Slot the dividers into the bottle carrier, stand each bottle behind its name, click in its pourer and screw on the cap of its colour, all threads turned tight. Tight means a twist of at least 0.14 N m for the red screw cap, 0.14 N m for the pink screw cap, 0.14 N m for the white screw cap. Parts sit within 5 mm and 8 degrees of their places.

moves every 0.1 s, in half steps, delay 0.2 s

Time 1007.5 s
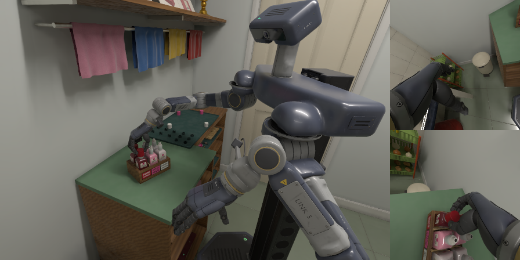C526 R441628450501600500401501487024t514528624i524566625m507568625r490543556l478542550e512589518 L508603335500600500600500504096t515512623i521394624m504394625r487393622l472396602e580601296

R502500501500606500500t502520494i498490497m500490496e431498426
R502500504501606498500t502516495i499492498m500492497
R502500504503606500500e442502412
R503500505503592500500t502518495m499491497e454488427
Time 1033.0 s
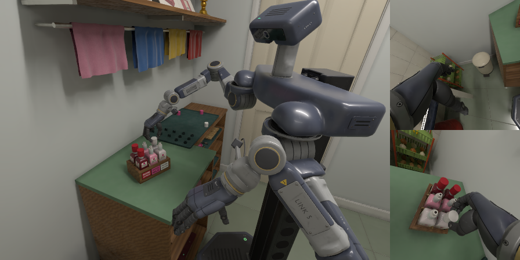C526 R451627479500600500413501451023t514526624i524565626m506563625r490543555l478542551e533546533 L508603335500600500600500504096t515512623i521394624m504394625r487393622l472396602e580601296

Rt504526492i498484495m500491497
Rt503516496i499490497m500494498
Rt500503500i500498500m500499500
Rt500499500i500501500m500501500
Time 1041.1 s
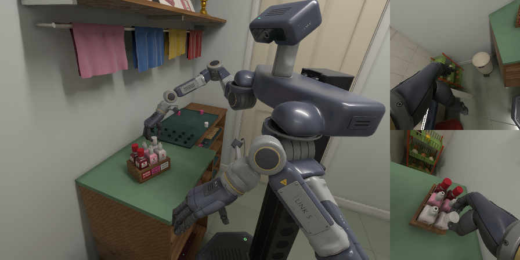C526 R451627479500600500420500440023t515525624i524563625m505565625r490543556l478542551e533546532 L509603335500600500600500504096t515512623i521394624m504394625r487393622l472396602e580601296

Rt500498500i500503500m500503500
Rt500497500i500503500m500504500
Rt500494500i500509500m500506500r500498502l500499502
Rt500497500i499509500r500499504l500499503
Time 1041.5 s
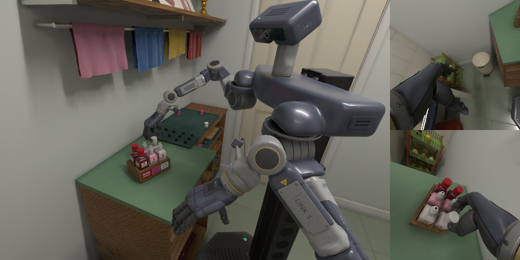C526 R451627480500600500420500440032t514521624i525567625m505569625r490543556l478542551e533546532 L509603335500600500600500504096t515512623i521394624m504394625r487393622l472396602e580601296

Ri499507500m501503500r500498507l501498505
Ri499501500l500499503
Ri500499500r500500504l501498503
R503498500500480500500r500500502l501499503
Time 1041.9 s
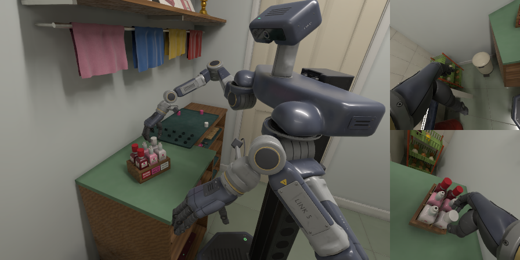C526 R451627480500600500420500440040t514519624i524575625m506573625r490541562l478540556e533546532 L509603335500600500600500504096t515512623i521394624m504394625r487393622l472396602e580601296

R503498500500448500500t501501500r500500502l501499503
R502498501500428500500r500500502e479586504
R500500500500416500500r500500502e458564489
R501500498500410500500r500499501l500500501
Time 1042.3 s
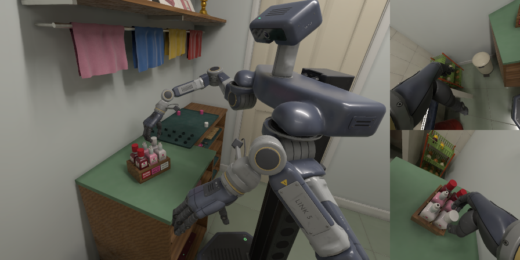C526 R451627480500600500444500417039t515519624i524574625m506573625r490541565l479539559e532558534 L509602335500600500600500504096t515512623i521394624m504394625r487393622l472396602e580601296

R501498498500408500500e425528465
R503498500500406500500
R503498500500406500500e421506449
R503500500502408501500
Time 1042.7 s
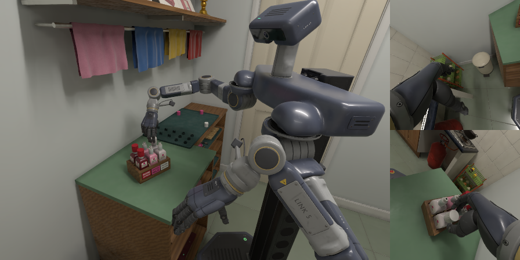C526 R451627480500600499519499402039t515520624i524574625m506573625r490540566l479539560e517566527 L508603335500600500600500504096t515512623i521394624m504394625r487393622l472396602e580601296

R503498500502408501500e427494438
R503498500501408498500
R502498501503408500500e440484434
R503500500502418501500
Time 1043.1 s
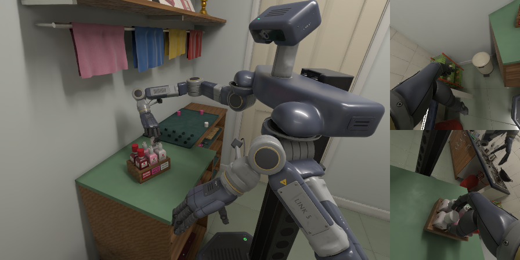C526 R451627480500600499572499430039t515520624i524574625m506573625r490540566l479539560e501565514 L508602335500600500600500504096t515512623i521394624m504394625r487393622l472396602e580601296

R503498500500454500500
R503500503501486498500
hold
R502500501
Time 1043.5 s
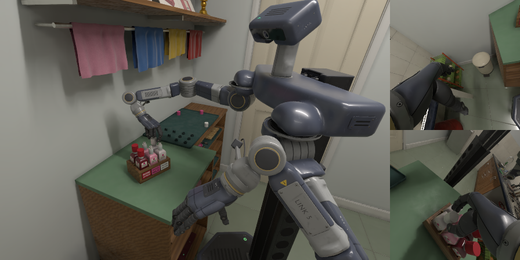C526 R451627480501600500593499462039t515520624i524574625m506573625r490540566l479539560e495564507 L509603335500600500600500504096t515512623i521394624m504394625r487393622l472396602e580601296

Rt500505500i500495500m500495500
hold
Ri500495500m500495500
Rt500504500i500495500m500495500
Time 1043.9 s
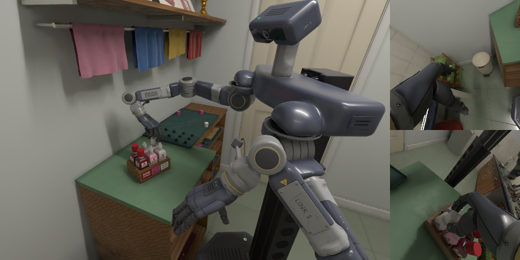C526 R451627480501600500593499462031t515524624i524570625m506569625r490540566l479539560e495564507 L508603335500600500600500504096t515512623i521394624m504394625r487393622l472396602e580601296

Ri500495500m500499500
Rt500499500i500495500m500501500
Rt500502500i500499500m500498500
Rt501512497i499495498m500493497r500500499l500500498
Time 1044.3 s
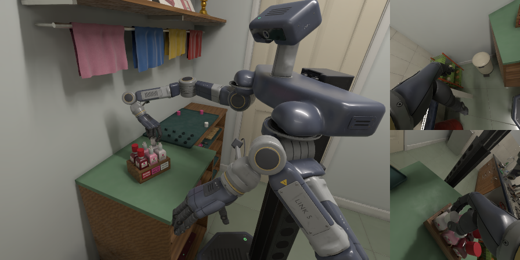C526 R451627480501600500593499462028t515524624i524566626m506569626r490540566l479539560e495564507 L509603335500600500600500504096t515512623i521394624m504394625r487393622l472396602e580601296

Rt501518496i499493498m500490497r500500497l501500497
Rm499492497
R503498500t501517495i499492498m499491497r500500497l501501497
Rr500500497e500512500
Rl500500498
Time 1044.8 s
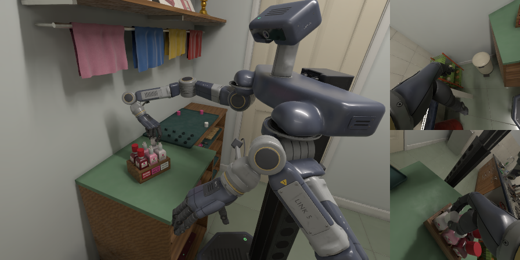C526 R451627480501600500593499462024t515527624i524565625m506567625r490540563l479539556e495564507 L508603335500600500600500504096t515512623i521394624m504394625r487393622l472396602e580601296

R503498500500502500500r500500497l500500498e506522502
R503498500502534501500e519524521
R502500501500572503500r500501497l500501498
R503500503499592502500
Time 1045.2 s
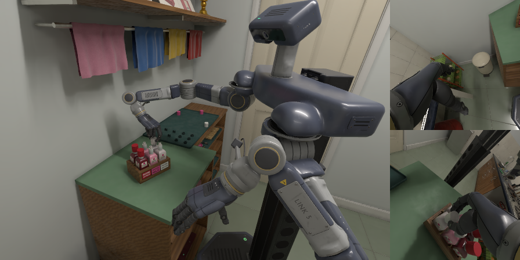C526 R451627479500600500588500453024t515527624i524565625m506567625r490540559l479540554e497568509 L508603335500600500600500504096t515512623i521394624m504394625r487393622l472396602e580601296

R502500501499596502500t502518494i498490497m500489496l500501498e563516562
R502500501500596500500t502521494i498489497m500488496r499501498
R502500501500596500500t503523492i498488496m500487495l500501499
R500500500499598502500r500501499l500501499
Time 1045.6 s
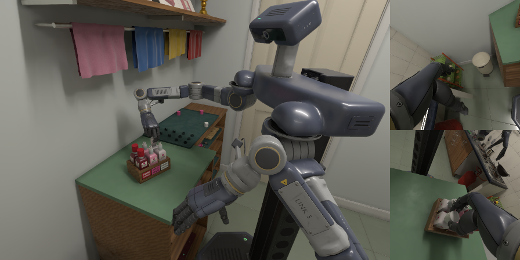C526 R451627480500600500536500407024t515527624i524565625m506567625r490541557l478541552e511572522 L509602335500600500600500504096t515512623i521394624m504394625r487393622l472396602e580601296

R502500501499598502500t503524492r500502499
R502500501500596500500e582496538
R502500501500596500500
R502500501500588500500e554464523
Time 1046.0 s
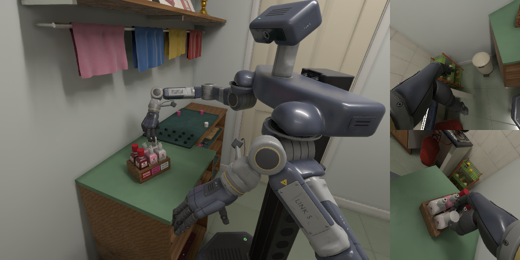C526 R451627480500600500464500407023t515527624i524565625m506567625r490543556l478542551e529575532 L509603335500600500600500504096t515512623i521394624m504394625r487393622l472396602e580601296

R502500501500578500500
R503500500500572500500
R503500500500568500500e497426500
R503500500500564500500
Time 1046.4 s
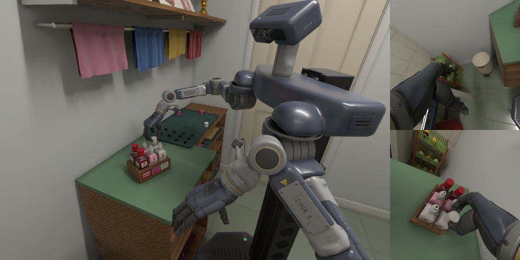C526 R451627480500600500417500444023t515527624i524565625m506567625r490543556l478542551e538566536 L509603335500600500600500504096t515512623i521394624m504394625r487393622l472396602e580601296

R503500500500564500500
R502500501500568500500
R500500503500574500500e460512486
R500500503500580500500
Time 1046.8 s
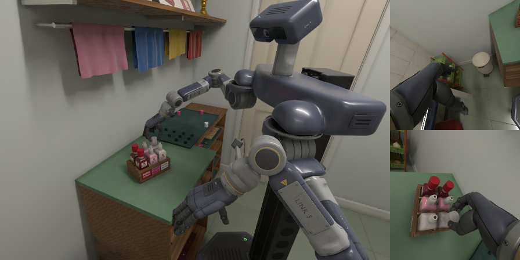C526 R451628479500600500401500490023t515527624i524565625m506567625r490543556l478542551e534558535 L509603335500600500600500504096t515512623i521394624m504394625r487393622l472396602e580601297

R500500503500588500500e427516469
R500500503500588500500
R502500501500574500500
R503498503500560500500e444512465
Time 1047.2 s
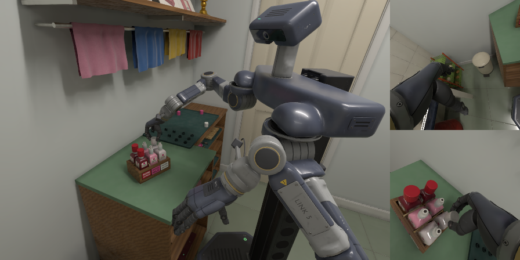C526 R451628479500600500414500551023t514527624i524564625m506567625r490543556l478542551e520561529 L508603335500600500600500504096t515512623i521394624m504394625r487393622l472396602e580601296

R503498503501556498500
R503500503501556498500t507523492
R505500504500556500500e458512466
R505498504500546500500t511524493m499486495
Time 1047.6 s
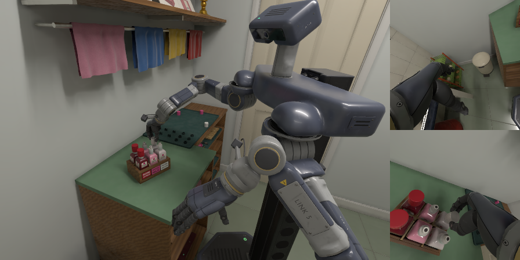C526 R451628479500600500443500582023t510528623i525563625m507568625r490543556l478542551e509565522 L508603335500600500600500504096t515512623i521394624m504394625r487393622l472396602e580601296

R506498502501524498500
hold
Rt514524492
hold
